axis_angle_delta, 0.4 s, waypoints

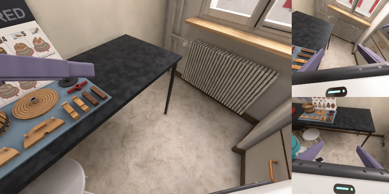R 285 -438 341, 54 57 -62, 67 -74 -11, 128. L 382 98 333, 50 -71 -50, -58 -70 41, 128. Base. Head -11 48. Camera 147 -15 491, 66 -13 -74, -19 -98 0

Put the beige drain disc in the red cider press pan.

right position: 0.1 0.1 0.0; rotation: -0.44 0.77 0.46 0.1
left position: 0.0 0.1 0.0
base: 0.7 0.0 -1.2
